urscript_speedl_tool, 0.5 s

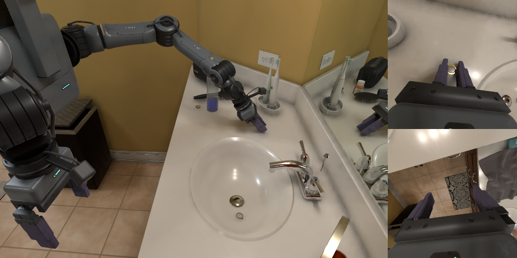R -244 374 270, 1 100 0, -15 0 -99, 94. L 265 586 826, 63 77 -9, -14 0 -99, 23. Base. Camera 1515, -2 58 81, 100 3 0

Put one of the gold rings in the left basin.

speedl(in_tool([0.000, 0.000, 0.000, 0.00, 0.00, 0.00]), a=5) # right
rq_move(0) # right
speedl(in_tool([0.039, 0.010, -0.052, 0.00, 0.00, 0.00]), a=5) # left
rq_move(255) # left
set_base([0.000, 0.000, 0.000])
